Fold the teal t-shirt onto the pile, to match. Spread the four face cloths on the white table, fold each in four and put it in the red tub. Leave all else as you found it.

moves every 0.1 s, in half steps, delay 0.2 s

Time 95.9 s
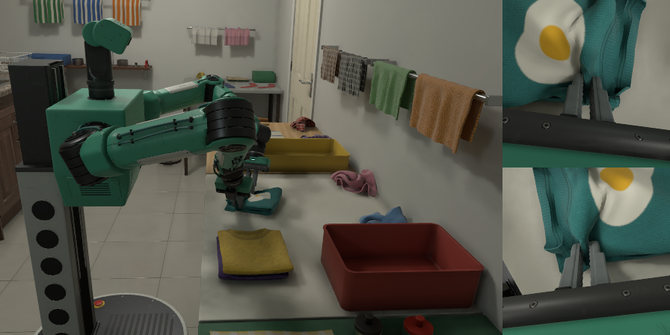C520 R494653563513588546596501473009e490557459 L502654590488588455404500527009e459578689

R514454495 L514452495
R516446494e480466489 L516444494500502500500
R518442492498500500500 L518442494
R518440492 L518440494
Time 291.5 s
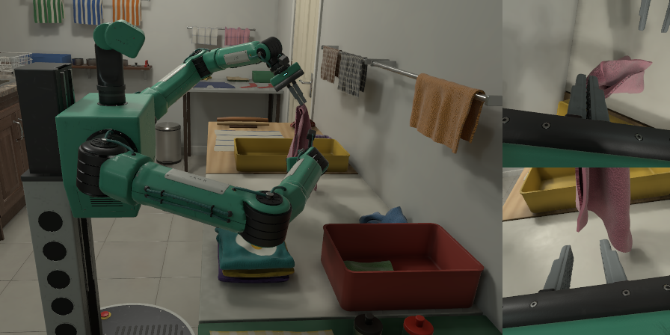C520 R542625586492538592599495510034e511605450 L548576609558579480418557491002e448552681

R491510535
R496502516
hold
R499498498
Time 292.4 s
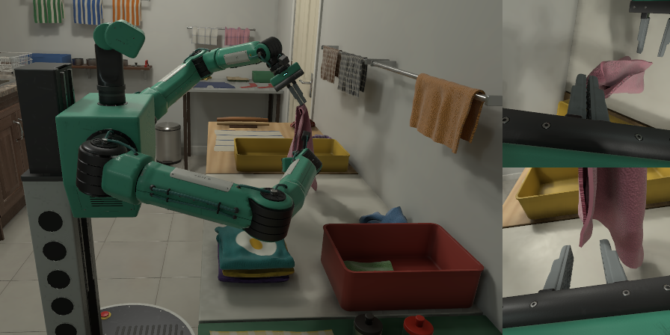C520 R540628595492537593599495510034e512606457 L547576609558579480418557491002e448552681

R496508524
R496510526500498500500
R496508526
R497506522
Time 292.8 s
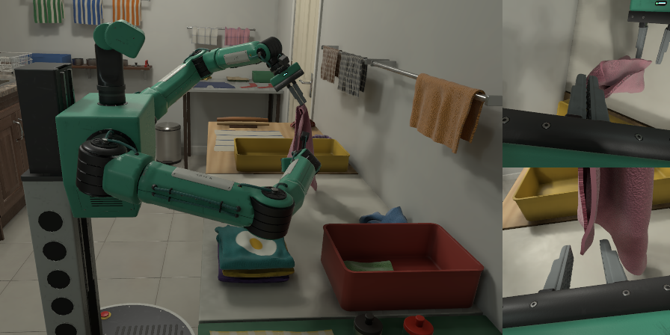C520 R540630600492537592599495511034e513607462 L547576609558579480418557491002e448552681

R496504516
R496502507
hold
hold
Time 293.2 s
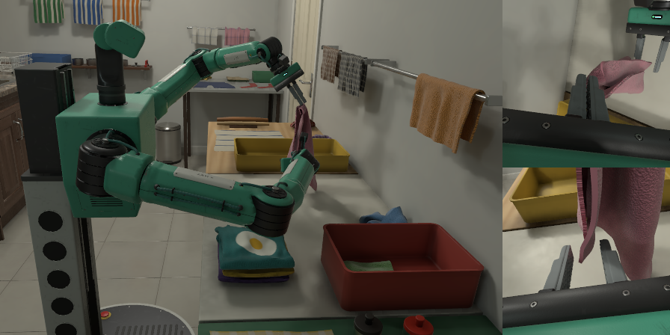C520 R540632604491537592599495511034e513608465 L547576609558579480418557491002e448552681

R499498498500500500493
hold
hold
R499496498500500498493
hold
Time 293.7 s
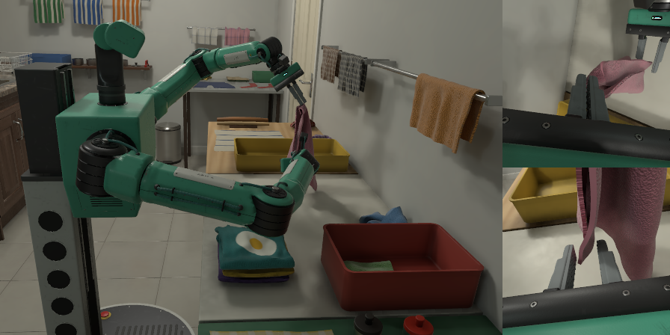C520 R540632604491537592599495511027e513608465 L547576609558579480418557491002e448552681

R497498497500500500493
hold
R499498498500500500495
hold
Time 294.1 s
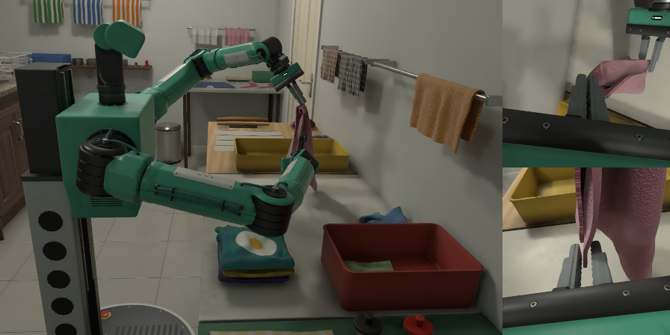C520 R540632604491537592599495511013e513608465 L547576609558579480418557491002e448552681

R499498498500500500497
hold
hold
hold
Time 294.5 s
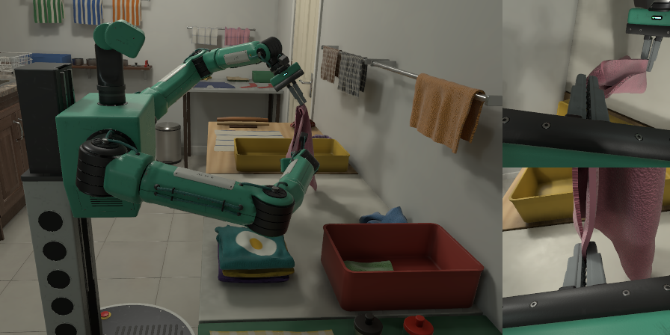C520 R540632603491537592599495511003e513608465 L547576609558579480418557491002e448552681

hold
R498496500500500500504
hold
R499498498
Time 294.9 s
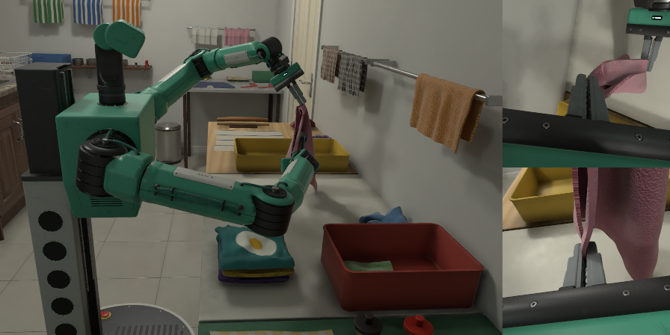C520 R540632604491538592599495511003e513608465 L547576609558579480418557491002e448552681

hold
hold
hold
hold
hold
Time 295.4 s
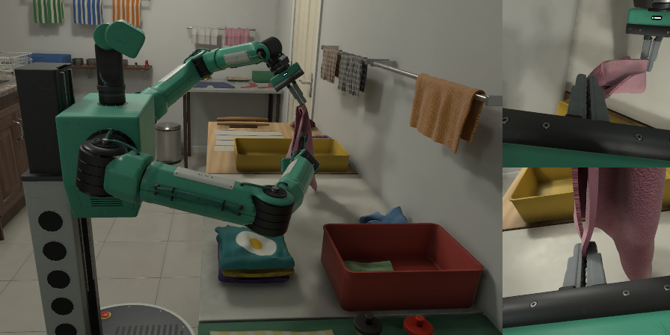C520 R540632604491538592599495512003e513608465 L547576609558579480418557491002e448552681

hold
hold
hold
hold
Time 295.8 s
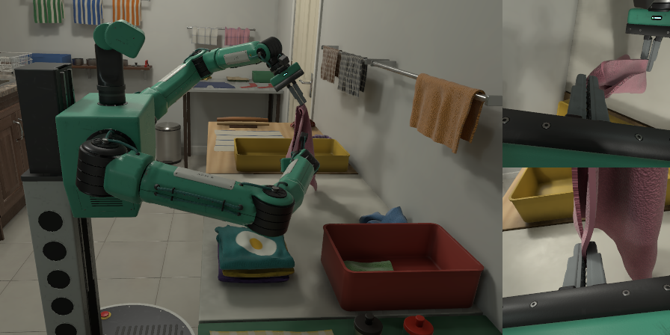C520 R540632604491538592599495512003e513608465 L547576609558579480418557491002e448552681

R502494486497502497500e502476490
R507490473491502494500e504464484 L500496498
R515484458485502492500e503450478 L505496497
R517482449480502491500e501440471 L507498498
R523476442478504488500 L509500498
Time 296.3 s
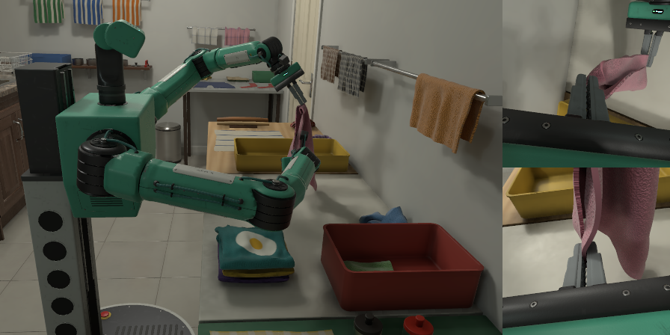C520 R542630599494543590599492511003e514601462 L548576609558579480418557491002e449552681

R524474440476504488500 L511500497
R525470440476502488500 L513500497
R527470441476504488500 L513500497
R527468443476504488500 L515500498500498500500
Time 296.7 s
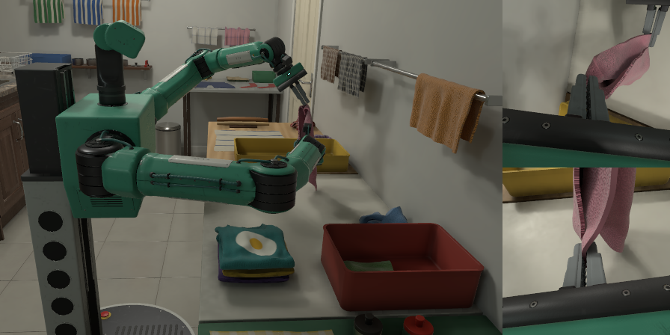C520 R547625586500558582598485510003e513586455 L551576609558579480418557491002e451553680

R529466443479504486500 L515502498
R531462444479506484500 L517504498500500502500
R530460446479506484500 L519504497
R529456450479506484500e485440492 L519506497500500502500
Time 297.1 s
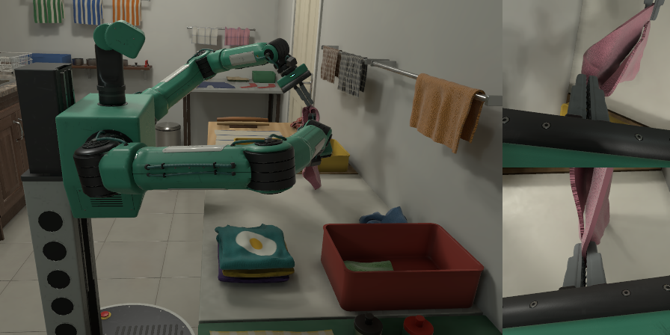C520 R554618574509570571597477509003e511573451 L555577609557580480418556491002e453553678

R531456452479506484500 L521508497
R532452456479506484500 L521506497500500502500
R531452460481508485500 L521508497
R532448465482508483500 L521508497
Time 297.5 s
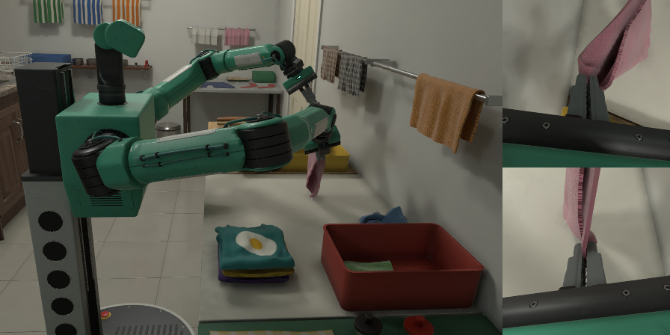C520 R561609564520578559594468510003e507561449 L560579609556581480417555491002e457553676

R529448468484508483500 L521508497500500502500
R530442472484508481500 L522508495
R531440475484508481500 L520510493
R528442478486508482500 L520512495500500500500
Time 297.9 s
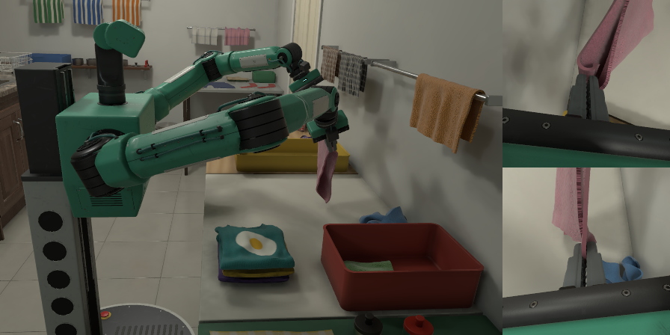C520 R568598558533581548590458509003e504551450 L565581608554581479416554491002e460554674

R525446482487508484500 L519510497
R520454487489506487500e489468520 L516508496
R513464491492504490500 L509504496500500500500
R505478495 L503502497
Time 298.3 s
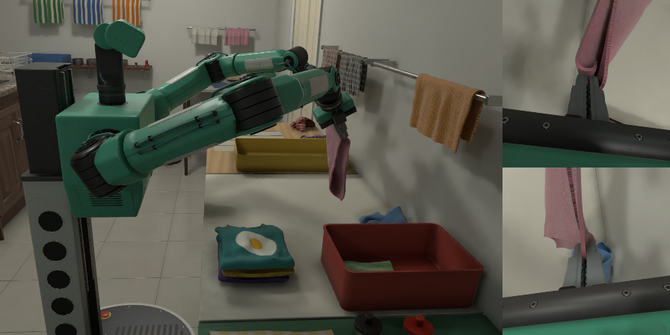C520 R574587554545581538586449509003e501543454 L569584607554581479416554491002e464555672

R501494496499502498500
hold
L498498500
hold
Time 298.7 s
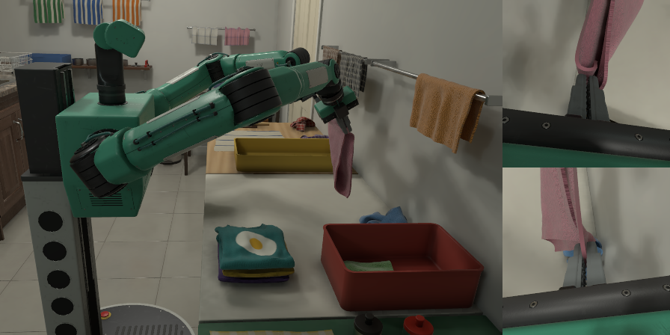C520 R575585553547581535584447508003e500541455 L570585607554581479416553490002e464555671

hold
hold
hold
hold
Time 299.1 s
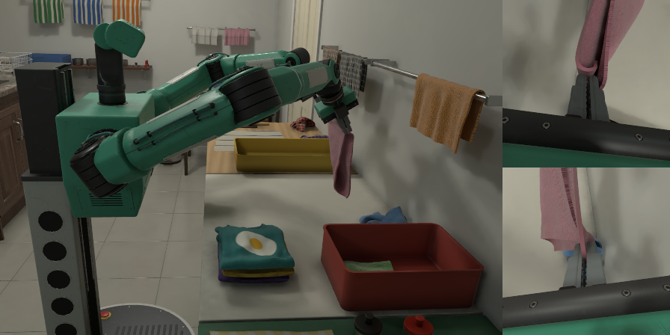C520 R575584554547581535584447509003e500541455 L570585607554581479416553491002e464555671

hold
hold
hold
hold
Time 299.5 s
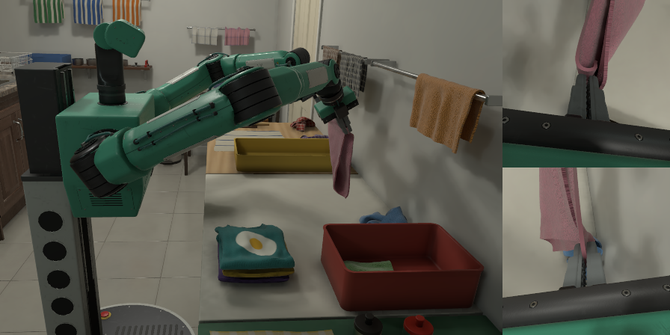C520 R575585554547581536584447509003e500541455 L570585607554581479416553490002e464555671

R497496497498500500509
R497496495496502499500
R498498493496502499509
R498498493496502499500
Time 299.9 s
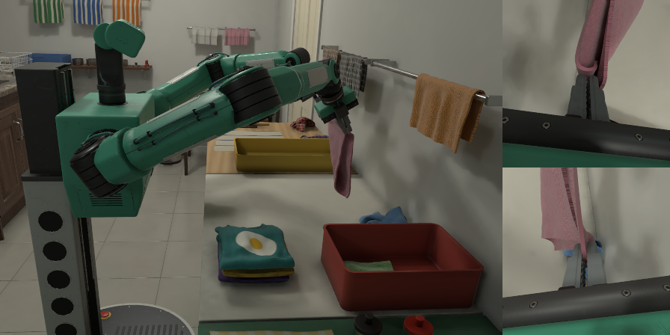C520 R575584553548581534584447509004e500541455 L570585607554581479416553490002e464555671

R500498494494502499500 L498498500
R499498496494502499500
hold
hold
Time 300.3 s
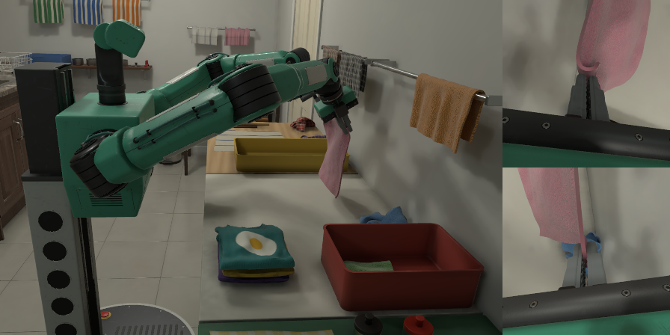C520 R575584552549582531584447510004e500540456 L570585607554581479416553491002e464555671

R497498495
hold
hold
hold
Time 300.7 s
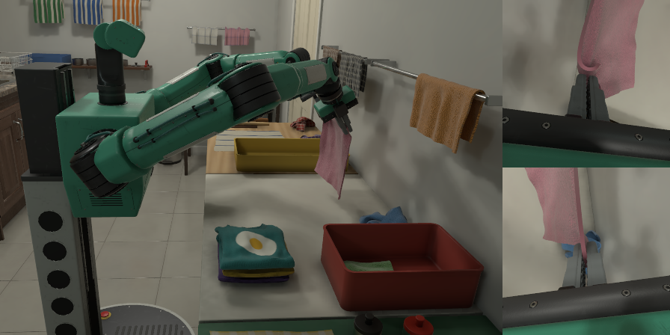C520 R575584552549582530584447510004e500540456 L570585607554581479416553490002e464555671

hold
hold
hold
hold
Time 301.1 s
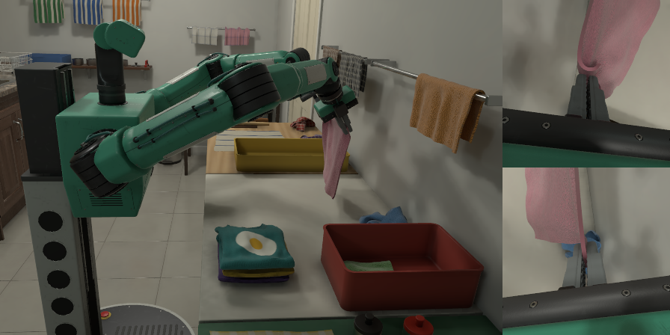C520 R575584552549582530584447510004e500540456 L570585607554581479416553490002e464555671

hold
hold
hold
hold
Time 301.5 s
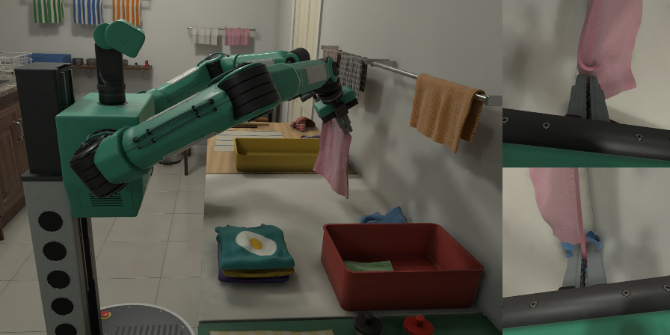C520 R575584552549582530584447510004e500540456 L570585607554581479416553490002e464555671

hold
hold
hold
hold
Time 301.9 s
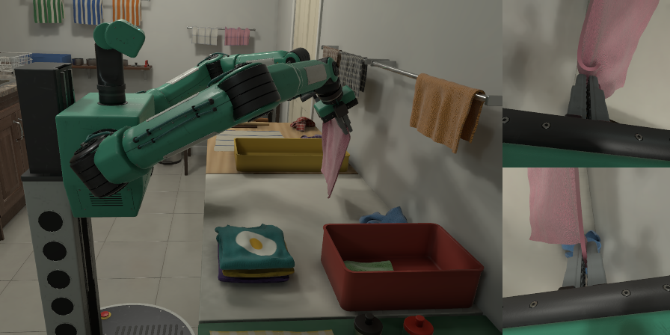C520 R575584552549582530584447510004e500540456 L570585607554581479416553490002e464555671

hold
hold
hold
hold
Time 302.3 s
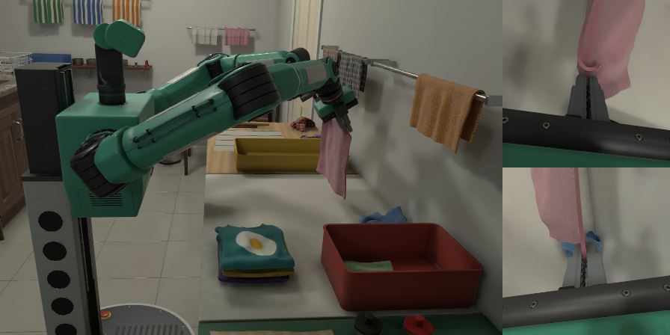C520 R575584552549582530584447510004e500540456 L570585607554581479416553490002e464555671

hold
hold
hold
hold
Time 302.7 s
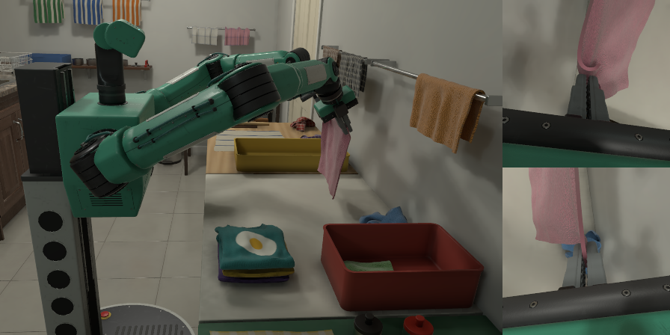C520 R575584552549582530584447510004e500540456 L570585607554581479416553490002e464555671

hold
hold
hold
hold
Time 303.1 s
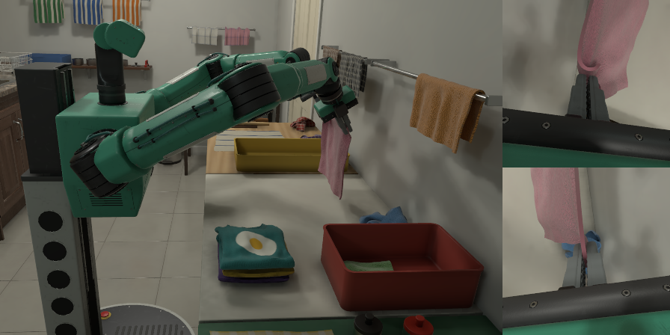C520 R575584552549582530584447510004e500540456 L570585607554581479416553490002e464555671

hold
hold
hold
hold
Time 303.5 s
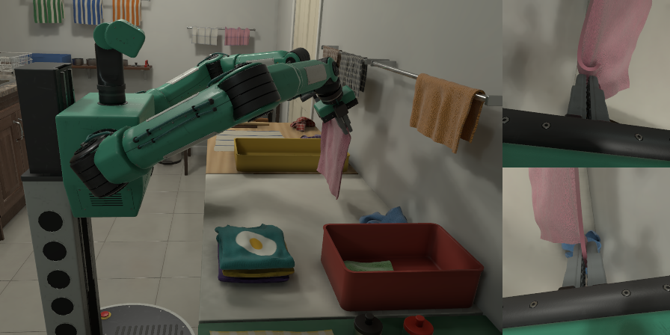C520 R575584552549582530584447510004e500540456 L570585607554581479416553490002e464555671

hold
hold
hold
hold
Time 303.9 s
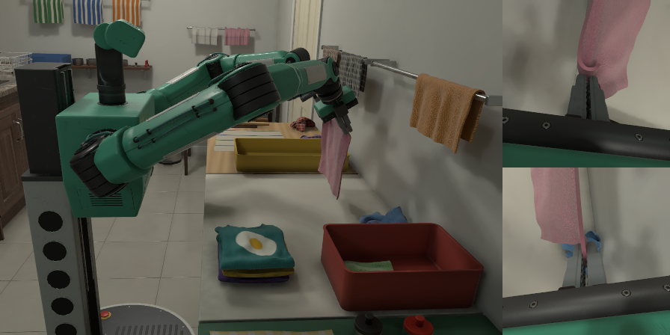C520 R575584552549582530584447510004e500540456 L570585607554581479416553490002e464555671

hold
hold
hold
hold
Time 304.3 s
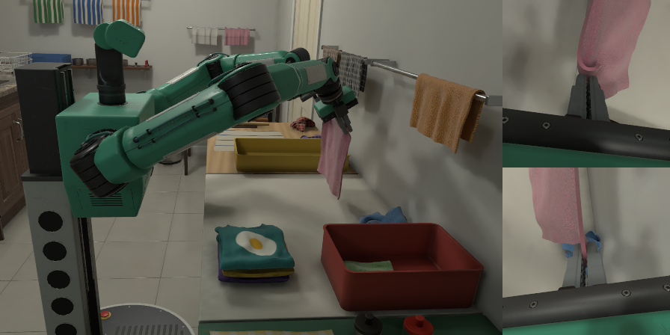C520 R575584552549582530584447510004e500540456 L570585607554581479416553490002e464555671

hold
hold
hold
hold
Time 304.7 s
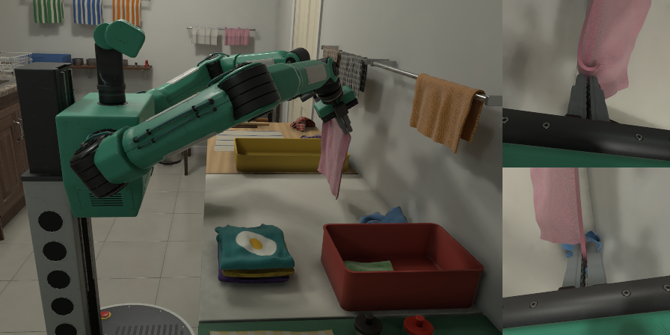C520 R575584552549582530584447510004e500540456 L570585607554581479416553490002e464555671

R496510499501500502504 L497512497500502502500
R496524499 L495528497e504508499
R492540498503500503504 L490544498500500502500
R484546498505498503500 L483550496499500504500
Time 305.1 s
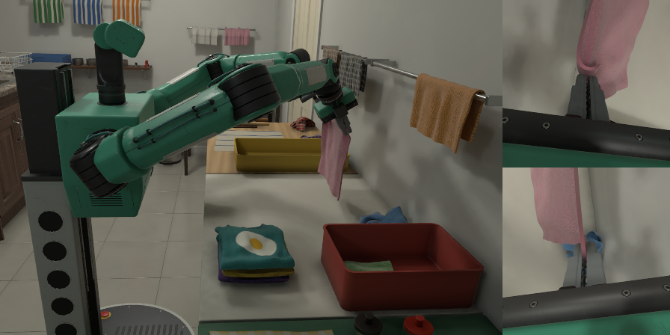C520 R575587552548582531585448509003e500541456 L570588607553582478415552491002e464556672

R468548496503498505500 L466552495
R452548494 L452550494499500504500
R442546493499500504500e494498482 L442546493499500504500
R438542492499500504500 L442542493501500504500
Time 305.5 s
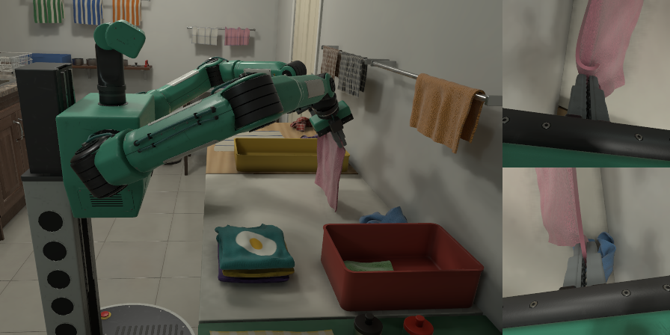C520 R569598552545583532586450509003e501544452 L564599606551583478414551491002e461560676

R436540490499500506500 L444542494500500506500
R436540490500500508500 L446540492498500508500
R436538492500500508500 L448538493498500508500e484510514
R434538491500500506500 L448538495500500506500e484508513
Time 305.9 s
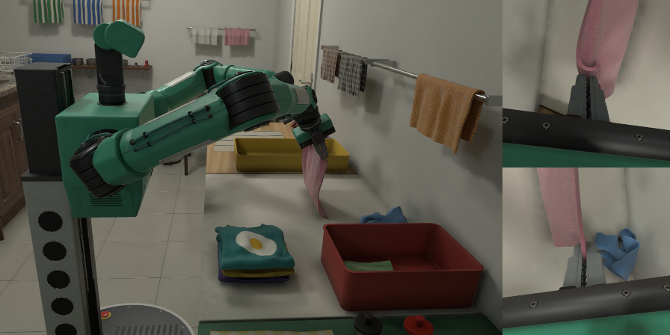C520 R556607551542585532588453509003e499543448 L552608605548585477412547490002e456563681

R436538492499500504500 L446540494500502506500e484510513
R440542491499500504500 L444542494500500508500
R442546491 L444544494499500510500
R442548491e502504499 L446548494499500510500
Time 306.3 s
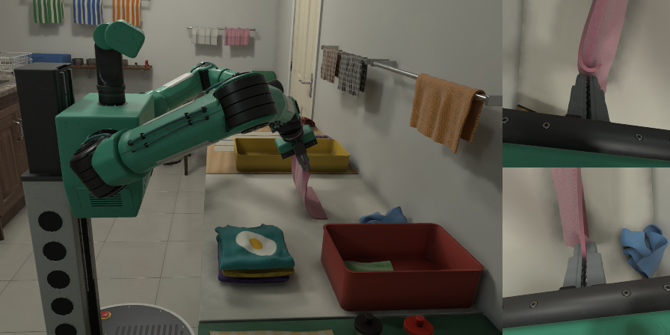C520 R543616549539586532589456509003e498543445 L540617604544587477410543490002e452565684

R442548493e503504503 L444550492499500510500
R444548494e505508503 L444548494499500510500
R444550492e507512504 L442548493499500510500
R442548491500500502500 L442548493499500510500
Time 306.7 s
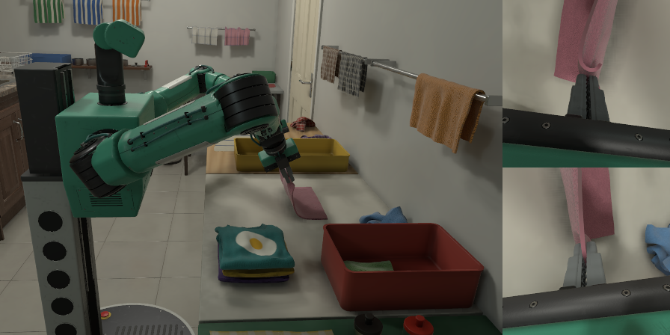C520 R531626548539586532589456509003e498544445 L529628603537590476407536490002e449569687

R442546491499500504500 L444546494499500510500
R442546491498500508500 L444546494499500510500
R440548493499498510500 L442546493499500510500
R440546493499498510500e514522510 L440546493499500510500e490512506
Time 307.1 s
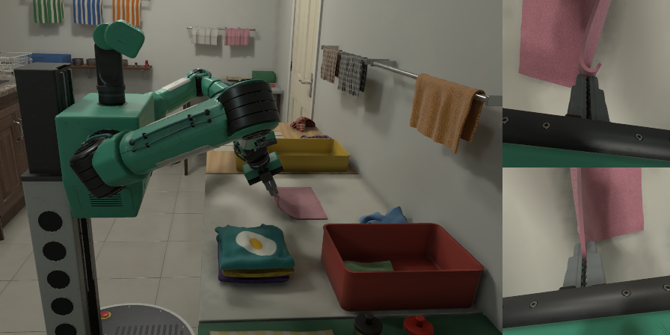C520 R520637547537587531590458509003e501547446 L517638602531592475405529490002e446573689

R438540491499500510500e512518511 L438540491499500510500
R436536492499500510500e512518511 L438536492499500510490
R450526493500500508500 L452526494500500508500
R476510496499500504500 L476510496
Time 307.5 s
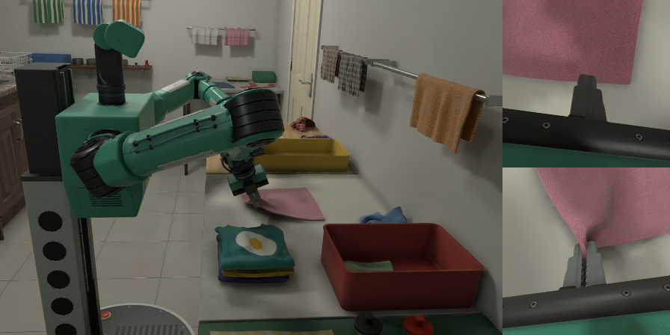C520 R507646545531590531593465510003e503551448 L504647600524594475403522489000e443576691

hold
hold
L499498498
hold
R497500497 L496498499500500500534
